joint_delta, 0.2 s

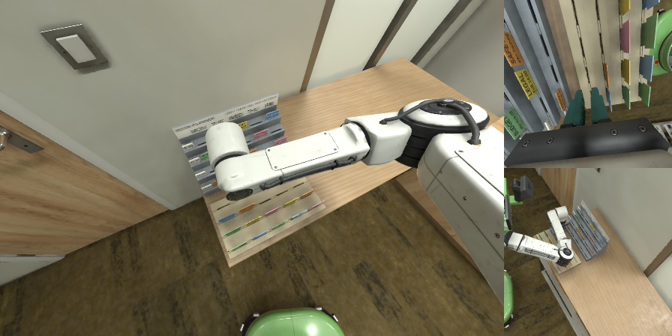R joints 25 73 -108 123 66 -85 -10, 697 223 106, 0 0 -100, -93 -37 0, 16. Torso joints 520. Base. Head -4 62. Camera 507 190 595, 47 -4 -88, -8 -100 0

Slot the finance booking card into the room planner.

R536475445542445506524500 B500500500 E500500
